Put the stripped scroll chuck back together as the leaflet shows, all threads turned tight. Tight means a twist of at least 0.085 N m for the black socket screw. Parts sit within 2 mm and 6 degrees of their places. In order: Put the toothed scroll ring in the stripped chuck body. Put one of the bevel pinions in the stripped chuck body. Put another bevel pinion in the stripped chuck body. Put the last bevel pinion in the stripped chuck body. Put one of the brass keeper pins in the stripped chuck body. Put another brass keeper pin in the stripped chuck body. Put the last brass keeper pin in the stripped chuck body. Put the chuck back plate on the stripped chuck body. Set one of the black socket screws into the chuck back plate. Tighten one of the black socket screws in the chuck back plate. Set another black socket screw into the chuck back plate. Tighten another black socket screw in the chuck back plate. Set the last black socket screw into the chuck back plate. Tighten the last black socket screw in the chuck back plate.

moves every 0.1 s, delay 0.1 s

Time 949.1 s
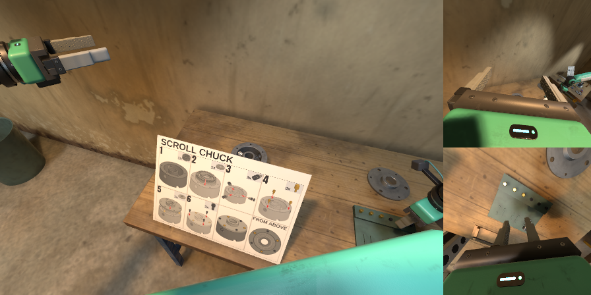C550 R630645303503600504595496530034e656528240 L441545354580507559560486421110e350591259

R523524462498534502500
R518527470498530501500
R511526481499523501500
R506521489499517501500
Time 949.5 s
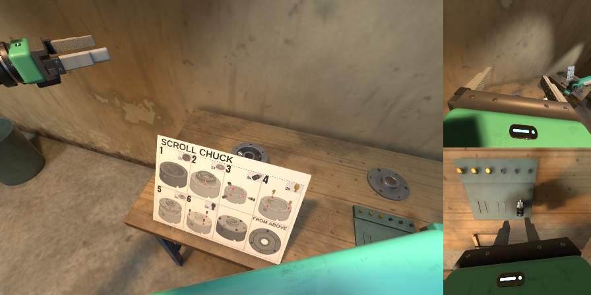C550 R639656289501600501599499483034e655525236 L441545355580507559560486421110e350591259

R503513495499510500500
R501506497500505500500
hold
R499500499
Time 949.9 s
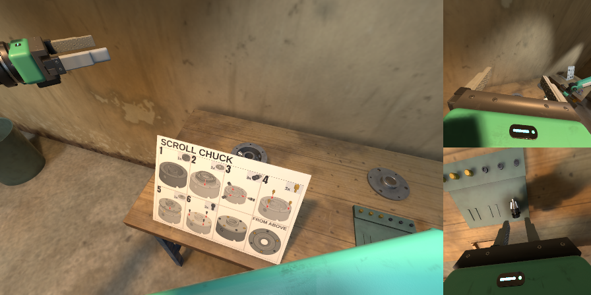C550 R640661287500600500595500470034e656528238 L441545354580507559560486421110e350591259

hold
hold
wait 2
R499498499
R498498499
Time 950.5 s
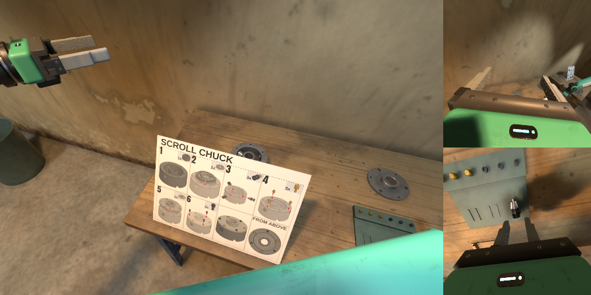C550 R640661287500600500595500470034e656528238 L441545354580507559560486421110e350591259

hold
hold
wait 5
R500501499
R500503499
